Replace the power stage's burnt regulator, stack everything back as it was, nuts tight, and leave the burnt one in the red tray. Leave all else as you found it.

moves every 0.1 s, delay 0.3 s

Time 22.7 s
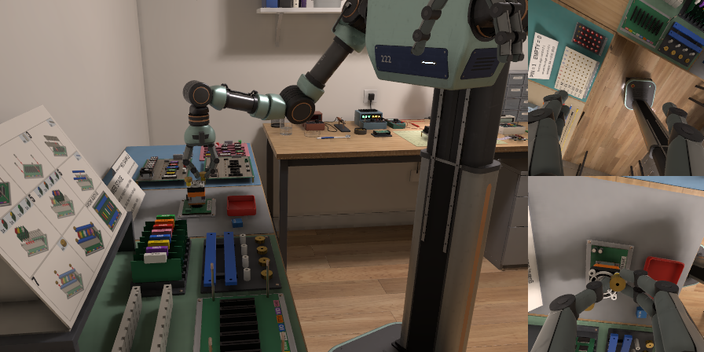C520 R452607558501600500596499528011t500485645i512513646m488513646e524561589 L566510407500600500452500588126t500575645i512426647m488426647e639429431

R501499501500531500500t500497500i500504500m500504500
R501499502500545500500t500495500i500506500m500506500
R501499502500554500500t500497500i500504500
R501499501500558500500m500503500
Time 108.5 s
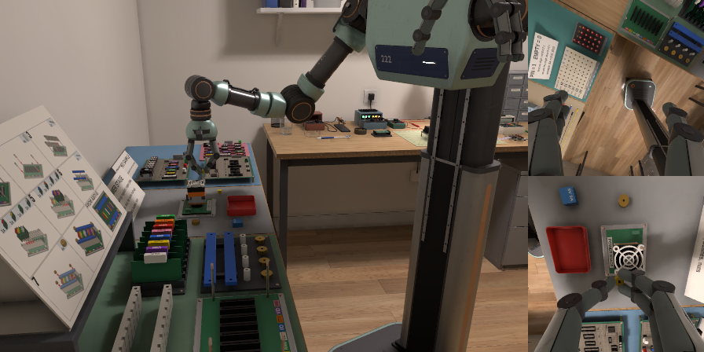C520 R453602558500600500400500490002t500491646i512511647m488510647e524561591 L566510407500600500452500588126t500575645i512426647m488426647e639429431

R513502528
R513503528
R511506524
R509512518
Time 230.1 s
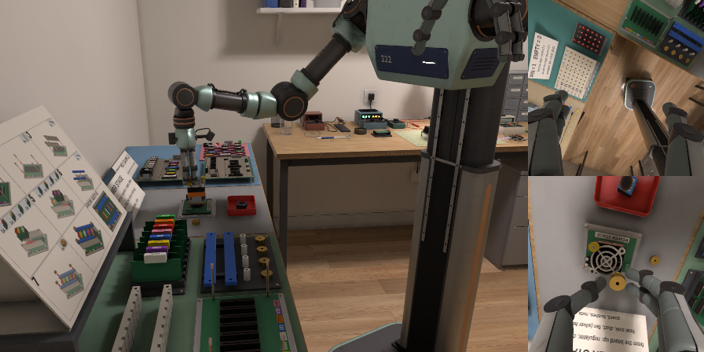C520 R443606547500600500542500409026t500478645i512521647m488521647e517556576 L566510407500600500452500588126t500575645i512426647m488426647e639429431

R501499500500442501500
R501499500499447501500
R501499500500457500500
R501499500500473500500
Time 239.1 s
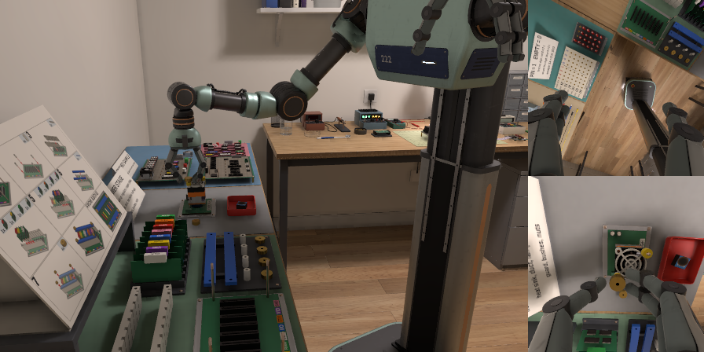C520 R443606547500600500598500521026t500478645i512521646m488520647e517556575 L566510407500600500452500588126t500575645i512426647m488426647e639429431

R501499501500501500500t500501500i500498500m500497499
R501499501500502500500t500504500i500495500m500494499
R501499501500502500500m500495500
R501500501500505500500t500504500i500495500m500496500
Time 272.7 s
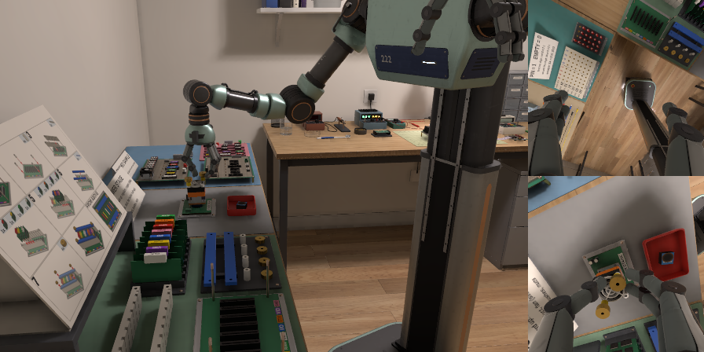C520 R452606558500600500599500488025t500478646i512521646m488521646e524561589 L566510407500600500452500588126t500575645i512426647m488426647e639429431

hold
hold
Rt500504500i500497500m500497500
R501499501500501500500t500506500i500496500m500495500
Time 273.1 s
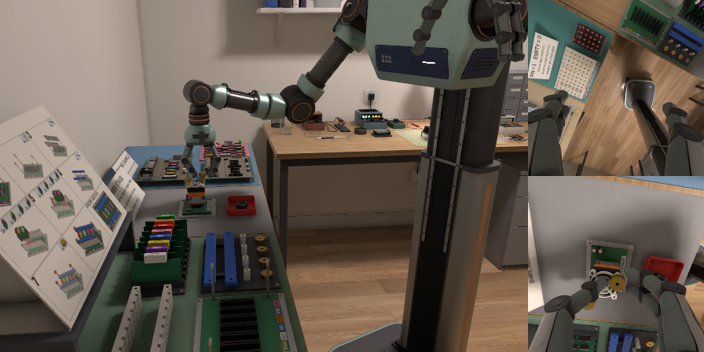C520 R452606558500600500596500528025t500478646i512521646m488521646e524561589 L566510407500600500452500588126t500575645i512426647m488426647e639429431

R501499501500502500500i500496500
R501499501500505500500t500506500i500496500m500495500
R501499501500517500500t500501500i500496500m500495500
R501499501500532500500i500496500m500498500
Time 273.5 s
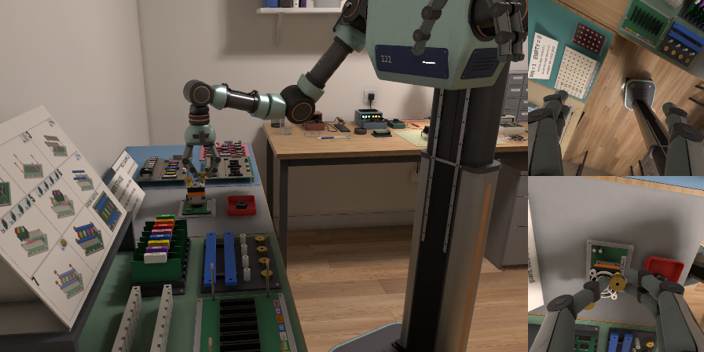C520 R452606558500600500596500527019t500482646i512518646m488518646e524561589 L566510407500600500452500588126t500575645i512426647m488426647e639429431

R501499502500546500500t500504498i500499499
R501499502500554500500t500509497i500497499m500496498
R501499502500559500500t500513495i500495498m500493497
R501499501500560500500t500513495i500493497m500491496
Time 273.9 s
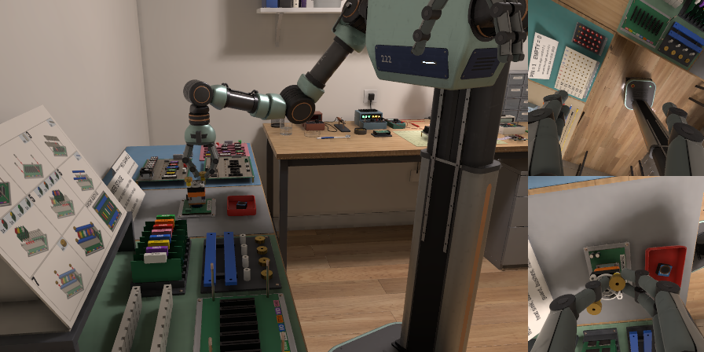C520 R452606558500600500600500496015t500483646i512515647m488515647e524561589 L566510407500600500452500588126t500575645i512426647m488426647e639429431

R502499501499560500500
R502499501499560500500m500491497
R502499501500560500500
R502499500500559499500
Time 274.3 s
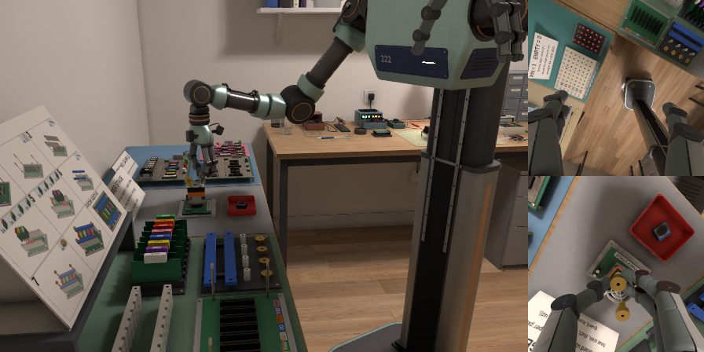C520 R452606558500600500564500423012t500485645i512515646m488515646e524561589 L566510407500600500452500588126t500575645i512426647m488426647e639429431

R502499500500559499500
R501499500500559500500
R501499500500559500500
R501499500499560500500
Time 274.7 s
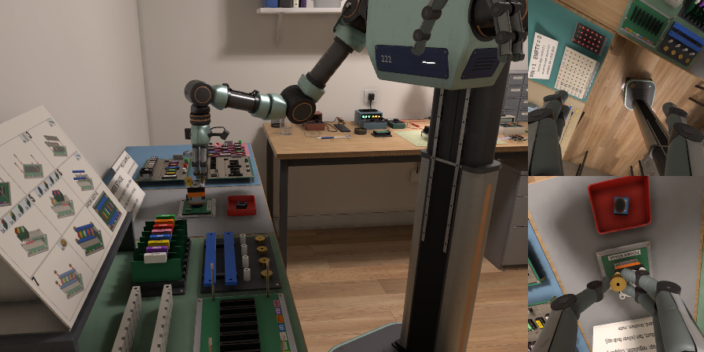C520 R453606558500600500483500401012t500485645i512515646m488515646e525561590 L566510407500600500452500588126t500575645i512426647m488426647e639429431

R501499500500559500500
R501499500500559500500
R500499500500560500500
R500499500500560500500
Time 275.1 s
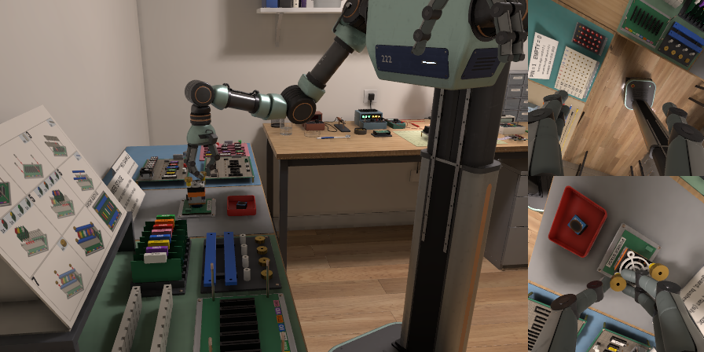C520 R453606558500600499415500447012t500485645i512515646m488515646e525561590 L566510407500600500452500588126t500575645i512426647m488426647e639429431

R500499500500560500500
R500499500500560500500
R500499500500561500500
R500499501500559500500
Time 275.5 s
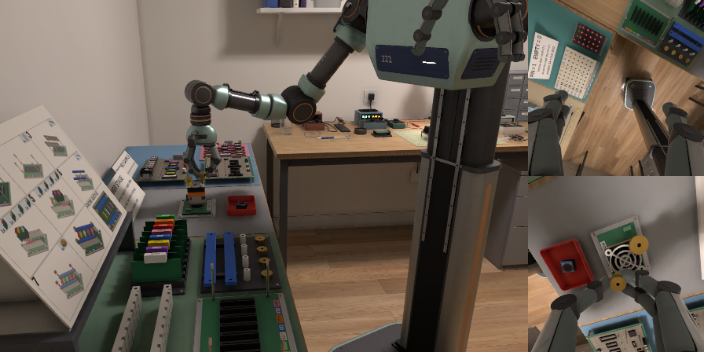C520 R453606558500600500404500529012t500485645i512515646m488515646e525562589 L566510407500600500452500588126t500575645i512426647m488426647e639429431

R499499501500559500500
R499499501500560500500
R500499501500561500500
R500499502499559500500
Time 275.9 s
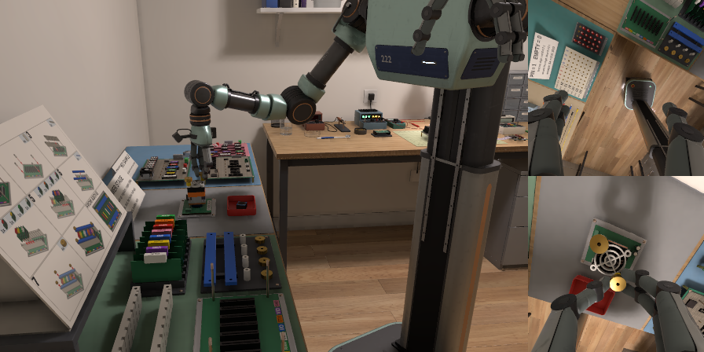C520 R453606557500600500459500591012t500485645i512515646m488515646e525562589 L566510407500600500452500588126t500575645i512426647m488426647e639429431

R500499502499559500500
R500499502500554500500
R501499502500544500500
R501499502500528500500
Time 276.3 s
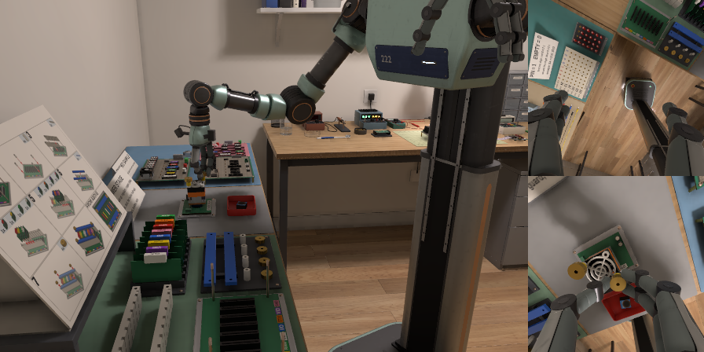C520 R452606557500600499542501591012t500485645i512515646m488515646e524561589 L566510407500600500452500588126t500575645i512426647m488426647e639429431

R501499501500511500500
hold
hold
Rt500506498i500496499m500494498
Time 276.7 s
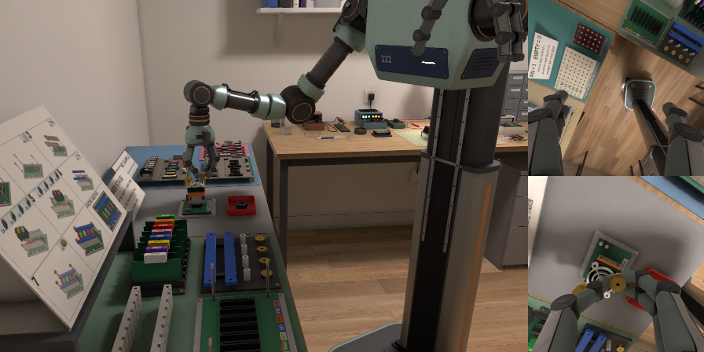C520 R452606558500600500582501557012t500485645i512515646m488515646e524561589 L566510407500600500452500588126t500575645i512426647m488426647e639429431

R502499501500498500500t500501500i500499500m500499500
R502499501500494500500t500499500i500501500m500501500
R501499501500488500500t500498500i500503500m500503500
R501499501500476500500t500497499i500504500m500504500
R501499500500463500500t500495499i500505500m500505500
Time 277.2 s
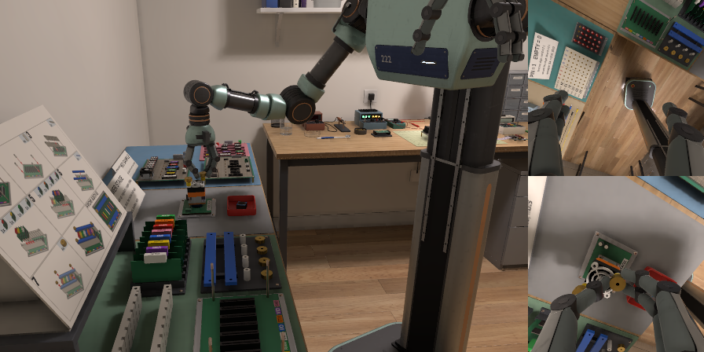C520 R452606558500600500582500558014t500484646i512515646m488515647e524561589 L566510407500600500452500588126t500575645i512426647m488426647e639429431

R502499500500451500500t500495499i500503500
R502499500500446500500t500497500
R502499500500441500500
R502499500500440501500
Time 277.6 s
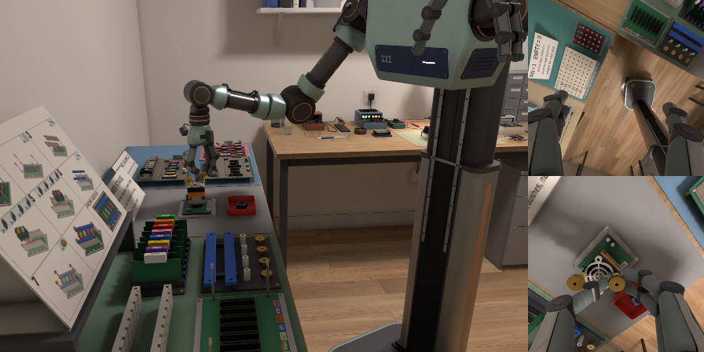C520 R452606558500600500552500585023t500480645i512519646m488519647e524561589 L566510407500600500452500588126t500575645i512426647m488426647e639429431

R502499501500439501500i500501500
R502499501500440500500
R501499501500442500500
R501499501500441500500
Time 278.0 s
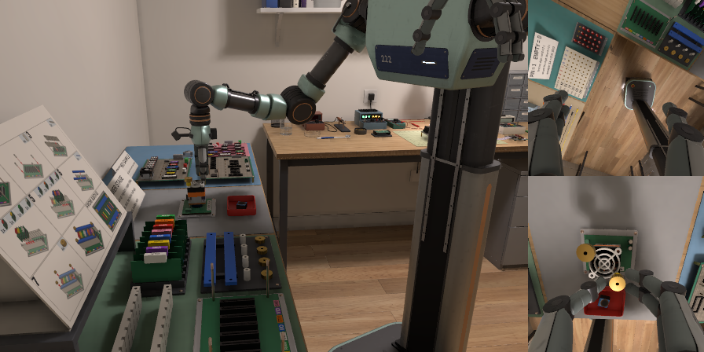C520 R453606557500600500471500596026t500478645i512520646m488521647e525562589 L566510407500600500452500588126t500575645i512426647m488426647e639429431

R501499502500441500500
R501499502500442500500
R501499502500442501500
R501499502500441501500
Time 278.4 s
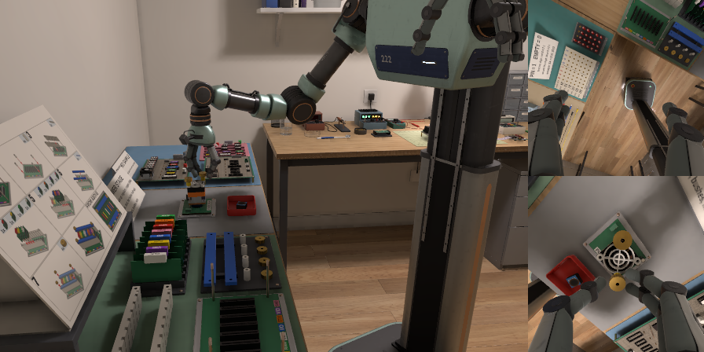C520 R453606558500600500409500542026t500478645i512521646m488521647e525562589 L566510407500600500452500588126t500575645i512426647m488426647e639429431

R501499502500442500500
R500499501500441500500
R500499501500442500500
R500499501500441500500
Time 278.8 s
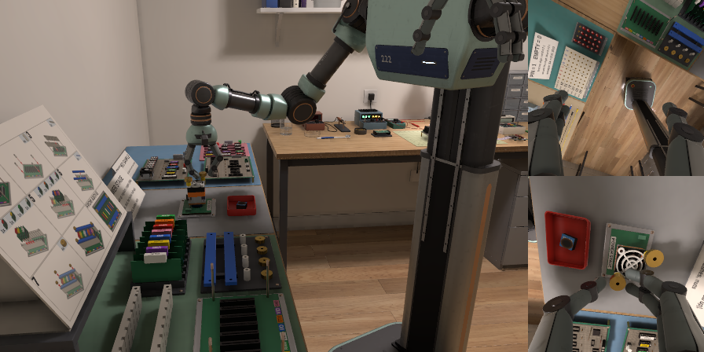C520 R453606558500600500408500460026t500478645i512521646m488521647e525562590 L566510407500600500452500588126t500575645i512426647m488426647e639429431

R500499501500442500500
R500499501500441501500
R500499501500442501500
R500499500500441500500
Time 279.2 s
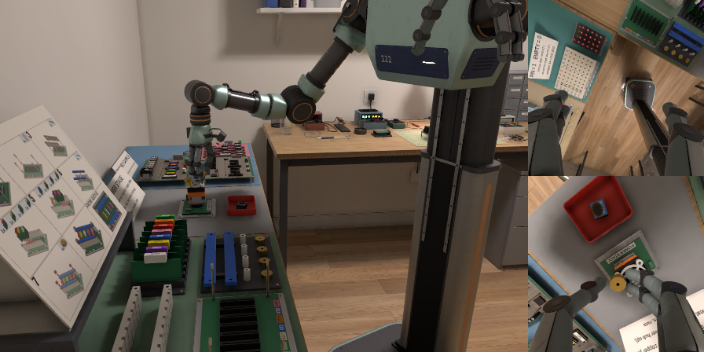C520 R453606558500600500468500405026t500478645i512521646m488521647e525561590 L566510407500600500452500588126t500575645i512426647m488426647e639429431

R499499500500442500500
R500499500500441501500
R500499500500441501500
R501499500500442500500
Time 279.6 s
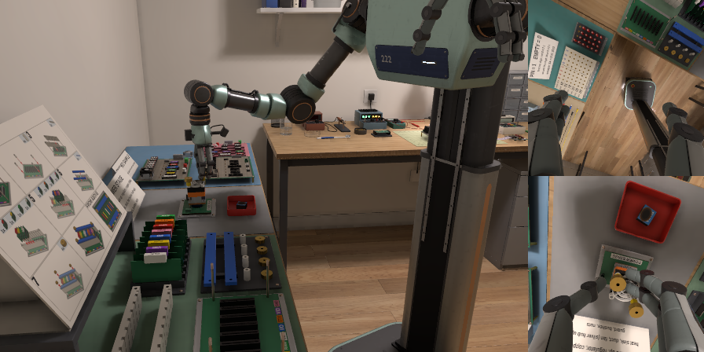C520 R452606558500600500548500412026t500478645i512521646m488521647e524561590 L566510407500600500452500588126t500575645i512426647m488426647e639429431

R501499499500442500500
R501499499500448501500
R500499500500459501500
R501499500500475500500
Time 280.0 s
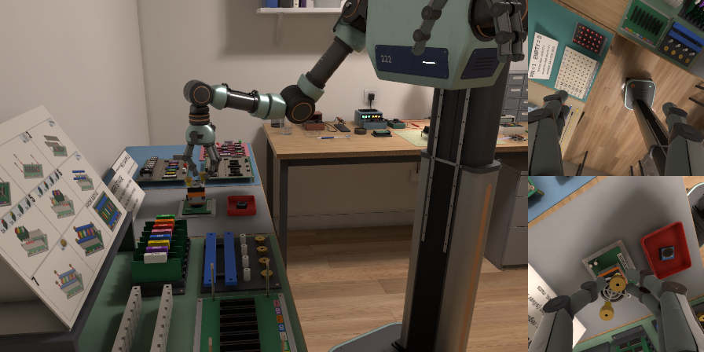C520 R452606558500600500598500478026t500478645i512521646m488521647e524561589 L566510407500600500452500588126t500575645i512426647m488426647e639429431

R501499500500489500500
hold
hold
R501499501500501500500t500503500i500498500m500496500
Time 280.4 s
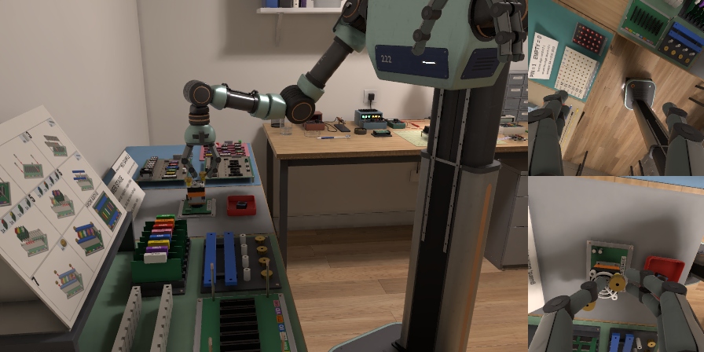C520 R452606558500600500596500528026t500478645i512521646m488521647e524561589 L566510407500600500452500588126t500575645i512426647m488426647e639429431

R501499501500502500500t500505500i500496500m500495500
R501499501500502500500m500495500
R501499501500504500500t500505500i500496500m500495500
R501499501500517500500t500505500i500496500m500495500
R501499501500532500500t500499500i500496501m500494500
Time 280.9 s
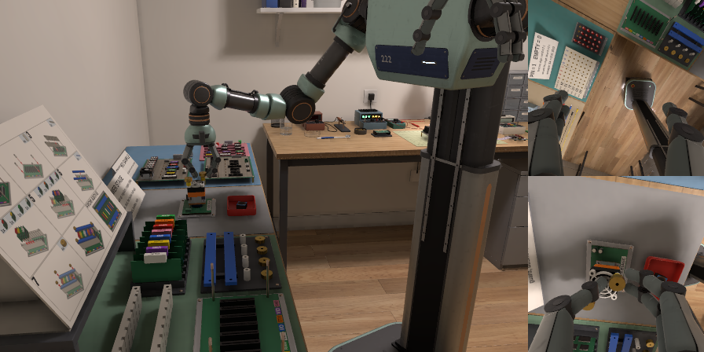C520 R452606558500600500596500527022t500480645i512520646m488518647e524561589 L566510407500600500452500588126t500575645i512426647m488426647e639429431

R501499502500545500500t500499500i500496501m500500499
R501499502500554500500t500504499i500499500m500497499
R500499502500559500500t500509497i500498498m500494497
R500499501500560500500t500513495i500496497m500490496
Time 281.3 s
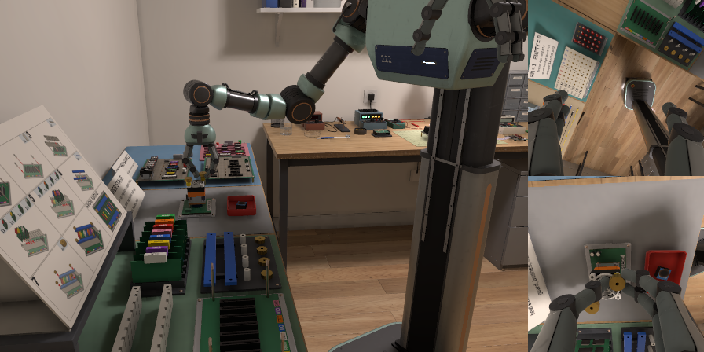C520 R452606558500600500600500503015t500483646i512515647m488515647e524561589 L566510407500600500452500588126t500575645i512426647m488426647e639429431

R501499501500560500500i500494497m500489496
R502499501499559500500t500510496
R502499501499560500500
R502499501500560500500
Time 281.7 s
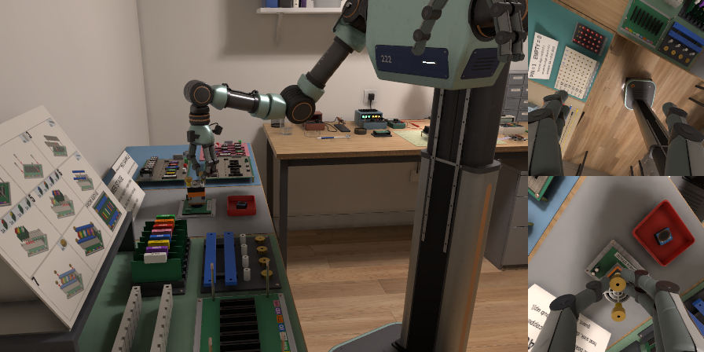C520 R452606558500600500571500430013t500485645i512514646m488515647e524561589 L566510407500600500452500588126t500575645i512426647m488426647e639429431

R502499500500560499500
R501499500500560499500
R501499500500561500500
R501499500500560500500
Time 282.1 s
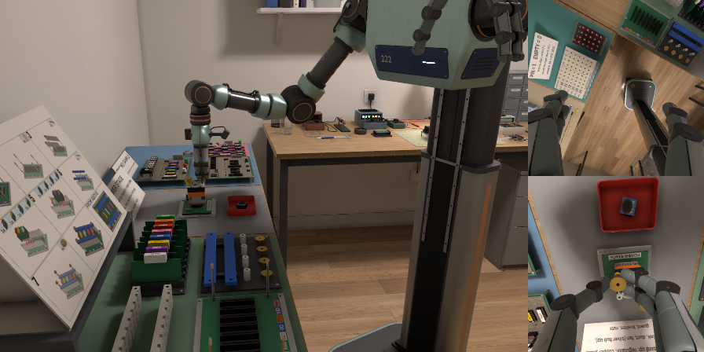C520 R453606558500600500495500400012t500485645i512514646m488515647e525561590 L566510407500600500452500588126t500575645i512426647m488426647e639429431

R501499500500561500500
R501499500500560500500
R501499500500559500500
R501499500499559500500
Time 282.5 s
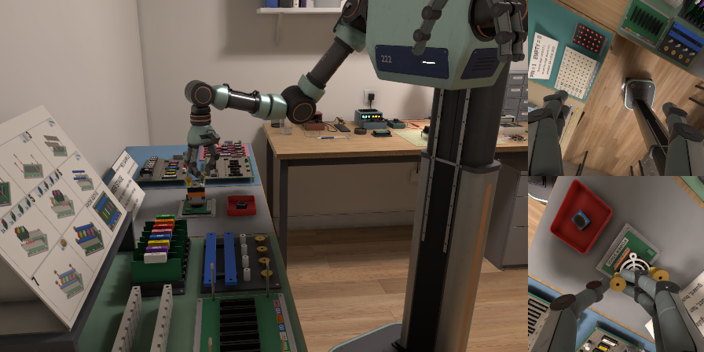C520 R453606558500600500421500439012t500485645i512514646m488515647e525562590 L566510407500600500452500588126t500575645i512426647m488426647e639429431

R500499500499560500500
R500499501500560500500
R500499501500559500500
R500499501500560500500
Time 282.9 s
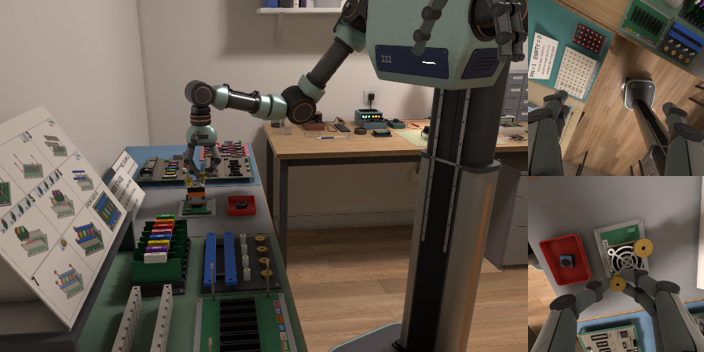C520 R453606558500600500402500518012t500485645i512514646m488515647e525562589 L566510407500600500452500588126t500575645i512426647m488426647e639429431

R500499501500561499500
R500499501500560499500t500509497i500495498m500491497
R500499501500560500500t500510496i500494498m500490496
R500499501500559500500
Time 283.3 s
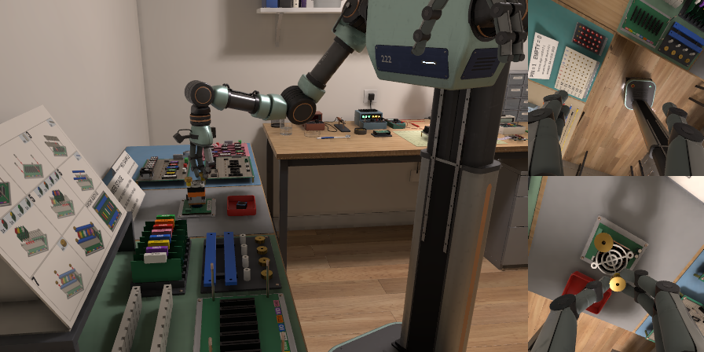C520 R453606557500600500449500586012t500485645i512514646m488514647e525562589 L566510407500600500452500588126t500575645i512426647m488426647e639429431

R500499501500559500500i500495498
R501499501500554500500
R501499501500544500500
R501499501500528500500
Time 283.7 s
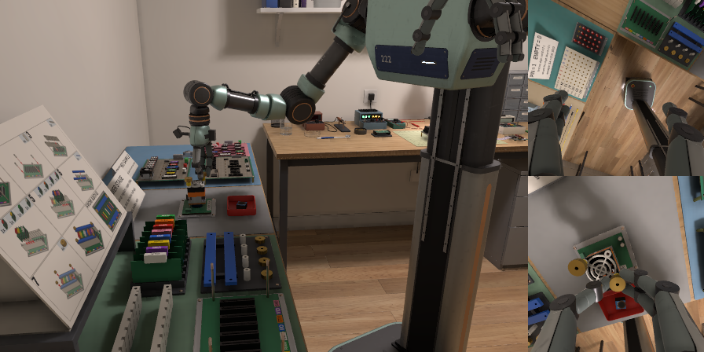C520 R452607557500600500532500595012t500485645i512513646m488514647e524561589 L566510407500600500452500588126t500575645i512426647m488426647e639429431

R501499501500512500500
R501499500500503500500
hold
Rt500509497i500497499m500491497
